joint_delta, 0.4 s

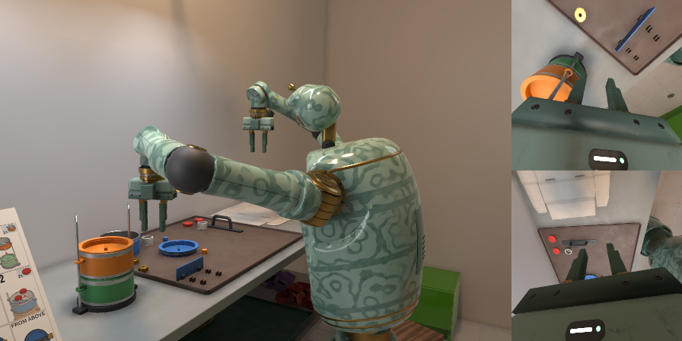R joints 150 59 -102 94 -129 153 64, 464 -354 308, -1 0 -100, -100 -1 1, 36. L joints 132 54 -105 104 -112 116 -65, 511 286 163, 0 2 -100, -97 -26 0, 36. Torso joints 202. Base. Camera -100 1202 462, 34 -93 -14, -94 -35 1

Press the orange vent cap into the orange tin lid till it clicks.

L448367535509538428362500 B500500500
